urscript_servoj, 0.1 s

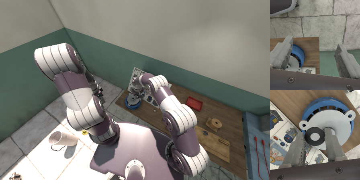R joints -39 52 23 64 -1 42 -2, 442 119 173, 0 -2 -100, -67 75 -1, 37. L joints 42 6 25 122 0 26 -71, 269 379 297, 1 0 -100, 47 88 0, 80. Torso joints 849. Base. Camera 11 22 914, 55 15 -82, 27 -96 0
servoj([-0.6815, 0.9049, 0.4064, 1.1101, -0.0155, 0.7332, -0.0357]) # right
rq_move(154) # right
servoj([0.7386, 0.1005, 0.4417, 2.1373, 0.0059, 0.4554, -1.2349]) # left
rq_move(38) # left
set_torso([0.849])
set_base([0.000, 0.000, 0.0000])

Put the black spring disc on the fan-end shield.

servoj([-0.7297, 1.0907, 0.3345, 0.9367, -0.0069, 0.7790, 0.0057]) # right
rq_move(178) # right
servoj([0.7380, 0.0997, 0.4415, 2.1382, 0.0074, 0.4565, -1.2356]) # left
set_base([0.000, 0.000, -0.0002])
